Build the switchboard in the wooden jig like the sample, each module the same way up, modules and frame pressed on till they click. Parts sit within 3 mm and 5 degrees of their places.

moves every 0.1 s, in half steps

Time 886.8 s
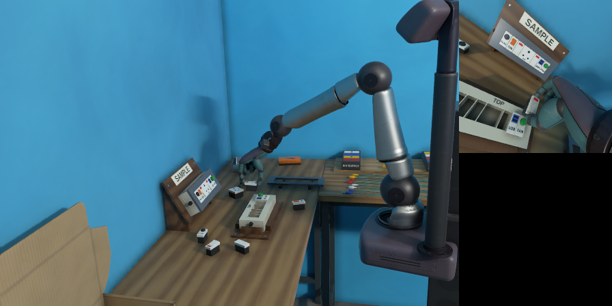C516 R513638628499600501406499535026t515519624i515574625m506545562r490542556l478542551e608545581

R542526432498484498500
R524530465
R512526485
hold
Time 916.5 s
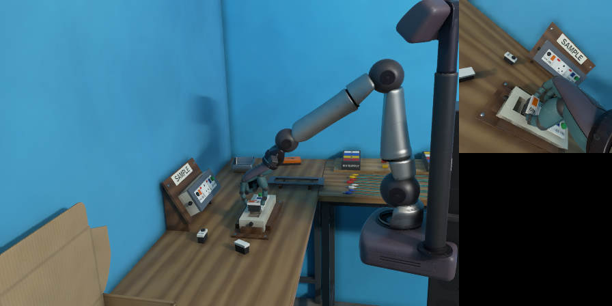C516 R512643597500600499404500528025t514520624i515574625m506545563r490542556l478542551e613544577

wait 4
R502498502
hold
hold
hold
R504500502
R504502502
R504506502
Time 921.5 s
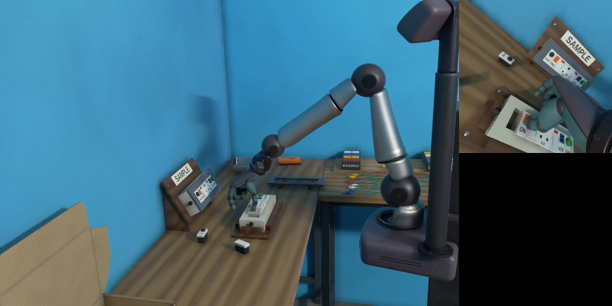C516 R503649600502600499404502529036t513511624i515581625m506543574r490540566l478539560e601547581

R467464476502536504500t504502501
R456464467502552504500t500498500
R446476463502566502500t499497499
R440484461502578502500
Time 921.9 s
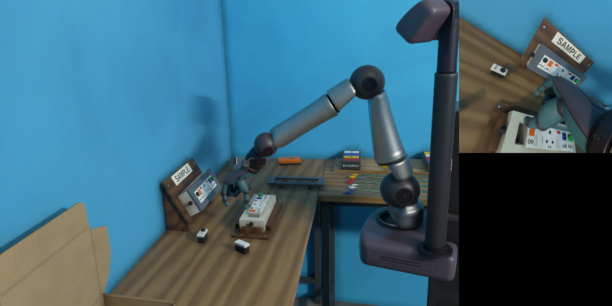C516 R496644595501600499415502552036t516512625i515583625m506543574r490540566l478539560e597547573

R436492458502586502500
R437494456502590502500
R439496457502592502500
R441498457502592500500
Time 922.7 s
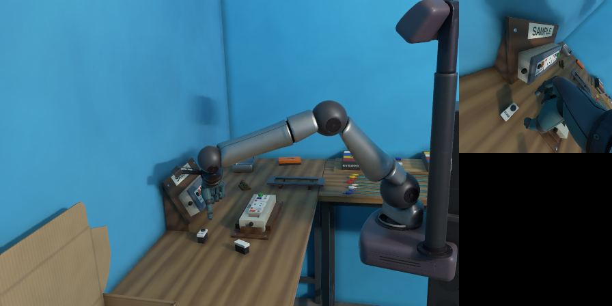C516 R474643581500600500500500600037t515511624i515583625m506543574r490540566l478539560e564570553

R458526467500556500500
R476530481500538500500
R493522493
R500512498
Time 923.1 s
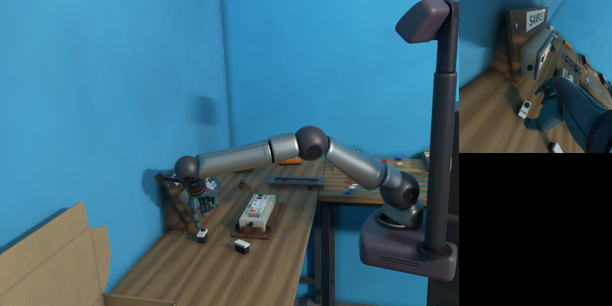C516 R469648577500600500526500597037t515511624i515583625m506543574r490540566l478539560e552584552

hold
hold
hold
R502524500
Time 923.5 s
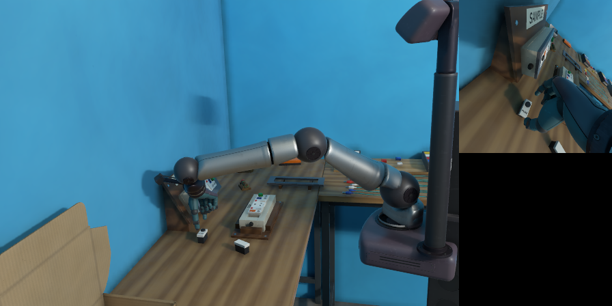C516 R468649577500600500527500596037t515511624i515583625m506543574r490540566l478539560e552585552

R502546500
R502552500
R502538500
R502520500
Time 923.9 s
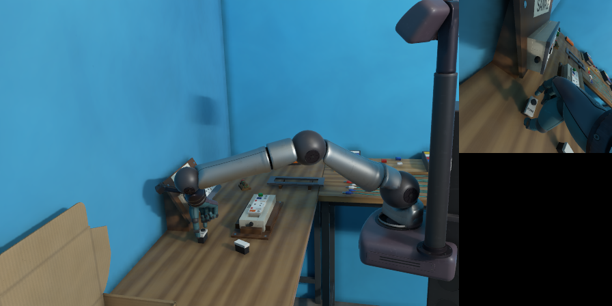C516 R468656577500600500527500596037t515511624i515583625m506543574r490540566l478539560e551587551

R504512500t499507500i500494500
R504508502t499513500i500488500
R502506502t500512500i500488500
Rt501502500i501497500
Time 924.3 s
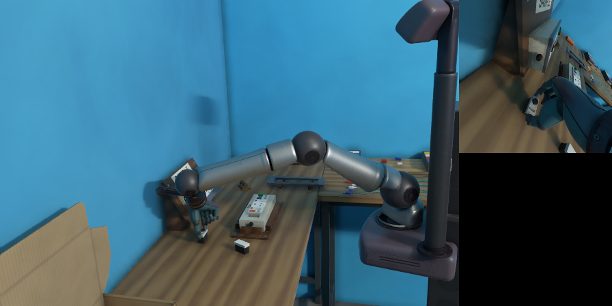C516 R468658577500600500527500596025t514519624i514575626m506543574r490540566l478539560e550587551

Rt501505499i501494499m500500498r500500498l501501498
Rt501511498i501489498m500500497r500500497
Rt501512498i501489498m500500497l501501497
R504500500t501514498i502487498m500500497r500500497l501500497
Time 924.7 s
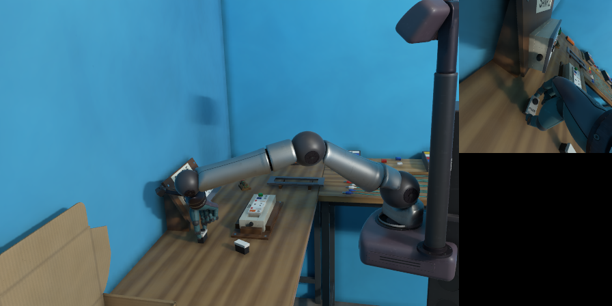C516 R468658577500600500527500596025t515519624i515574625m507543571r490540564l479540557e550587551

Rm500500497r500500497
Rm500500497r500500497l500500498
Rm500500497r500500497l500500498
R502488500
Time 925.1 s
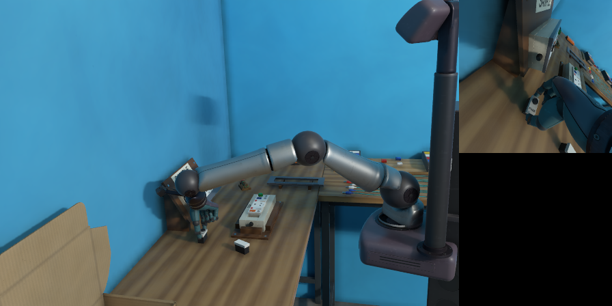C516 R468658577500600500527500596024t515519624i516574626m507543567r490540560l479540554e550587551

R502466500m500500497r500501497l500501498
R506436503500488502500
R511408505500466502500m500500497r500501498l500501498
R527400509500444500500e577396513
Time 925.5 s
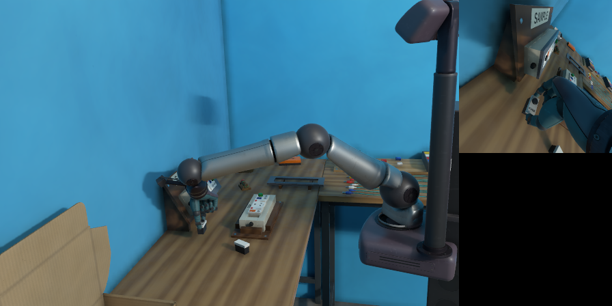C516 R469648577500600500516500599024t515520624i516575626m507543564r490541558l478541552e554582551

R548414518500428500500m500501498r500501498l500501498e604376520
R570440524500418500500
R583466528500414500500
R589484529500414500500m500501500r499502499
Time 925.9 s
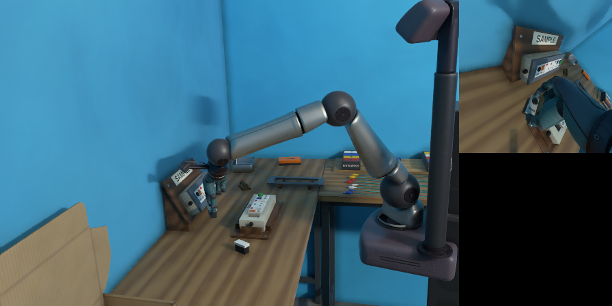C516 R480638581500600500471500596025t515520624i516575626m507544563r490542556l478542551e573561556

R589496531500414500500
R589500531500414500500
R591500531500414500500
R593500531500416502500
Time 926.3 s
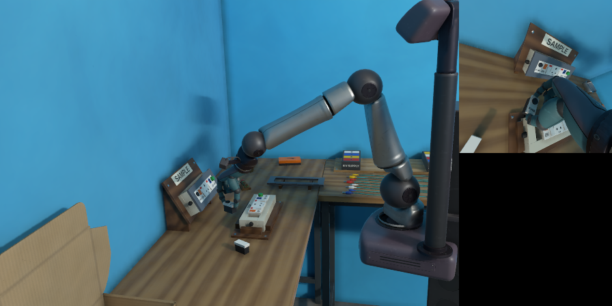C516 R494638586501600499429501570025t515520624i516575626m507545563r489543556l478542551e593549565

R595500533500420502500
R589504531500426502500
R577512527500438502500
R558522523502454502500
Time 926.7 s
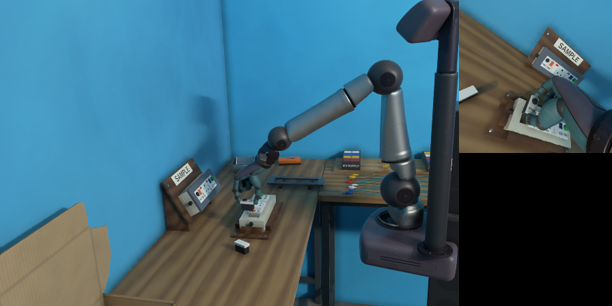C516 R508640591500600499407500536025t515520624i516575626m507545563r489543556l478542551e610544572

R535528514
R517526508502488500500
hold
hold
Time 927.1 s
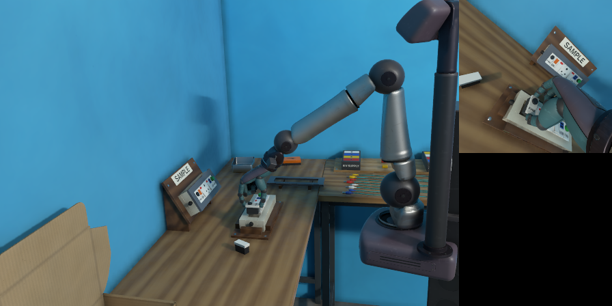C516 R511643592500600500404500529025t515520624i516575626m507545563r489543556l478542551e612544573

hold
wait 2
R502502500t502513498
R502504500498500500500
R502508500
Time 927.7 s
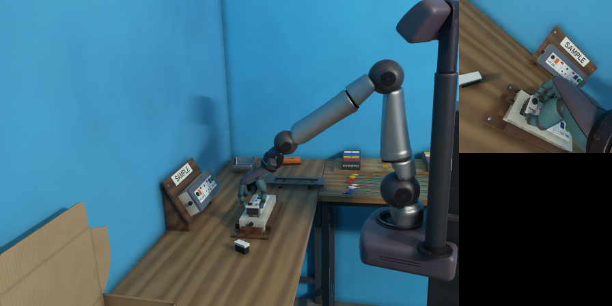C516 R511644592500600500404500529025t516520624i516575626m507545563r489543556l478542551e611544573

R502510500
R502512500
R504512500
R504514500
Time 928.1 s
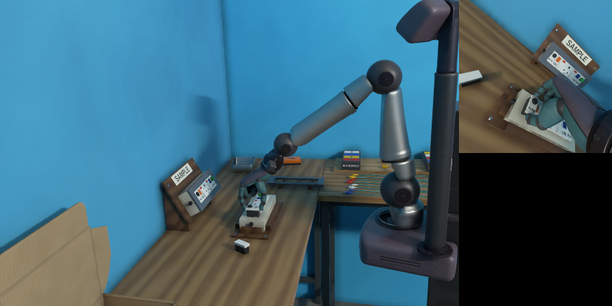C516 R511646592500600499404500529025t516520624i516575626m507545563r489543556l478542551e610544574

R502514500
R502514500
R502514500
R502514500
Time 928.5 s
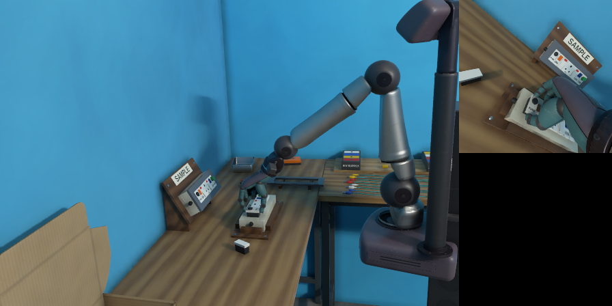C516 R511648592500600499404500529025t516520624i516574626m507545563r489543556l478542551e609544574

R502516500
hold
hold
R502498500500500500500
